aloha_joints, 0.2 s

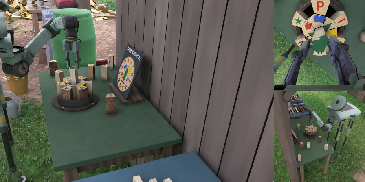R joints -42 116 58 117 51 102 -132, 524 -157 232, 0 -1 -100, 71 -70 0, 44. Torso joints 585. Base. Camera 232 -1570 775, 40 80 -44, 90 -43 4
[-0.737, 2.030, 1.020, 2.046, 0.892, 1.782, -2.312, 0.37, 0.585, 0.000, 0.000, 0.000]

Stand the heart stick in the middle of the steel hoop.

[-0.746, 2.001, 1.067, 2.108, 0.933, 1.730, -2.324, 0.32, 0.585, 0.000, 0.000, 0.000]
